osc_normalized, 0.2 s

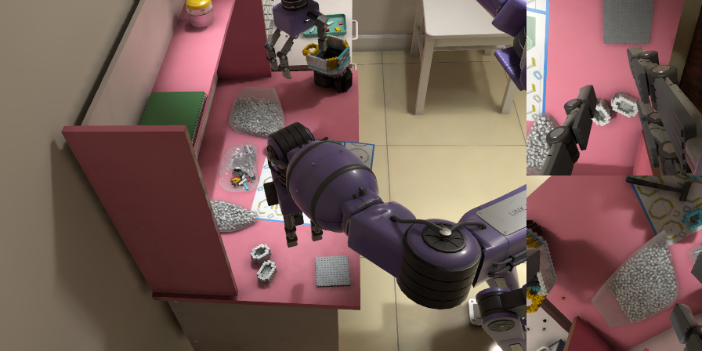R 652 -336 218, -4 4 -100, 74 67 -1, 128. L 627 150 156, -1 1 -100, -31 95 1, 38. Camera 530 787 1074, 16 -64 -75, -99 -11 -12

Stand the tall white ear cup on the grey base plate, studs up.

[0.117, 0.299, 0.032, -0.032, -0.028, -0.177, -1.00, 0.266, -0.044, -0.234, -0.001, 0.008, 0.108, 0.40]
